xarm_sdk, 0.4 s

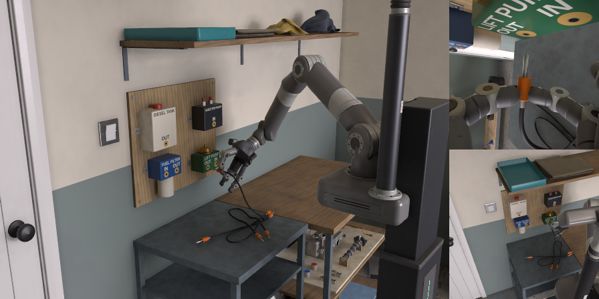R 699 -4 1004, 28 80 -53, 9 -57 -82, 8, tips 0 -17 157, 30 93 177, 0 14 161, -30 93 177. Camera -529 1396 1600, 63 -73 -26, -76 -65 -1
arm.set_servo_cartesian([699.3, -4.1, 1004.2, -122.8, -13.2, -10.8])
arm.set_gripper_position(45)
arm.move_thumb(0.0, -17.0, 157.1)
arm.move_index(30.3, 92.8, 177.4)
arm.move_middle(0.0, 14.3, 160.7)
arm.move_ring(-30.3, 93.4, 176.9)

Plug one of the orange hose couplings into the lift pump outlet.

arm.set_servo_cartesian([702.5, -4.0, 1003.7, -122.8, -13.4, -10.9])
arm.set_gripper_position(0)
arm.move_thumb(0.0, -9.0, 153.1)
arm.move_index(30.3, 93.3, 177.1)
arm.move_middle(0.0, 0.3, 152.7)
arm.move_ring(-30.3, 93.9, 176.1)
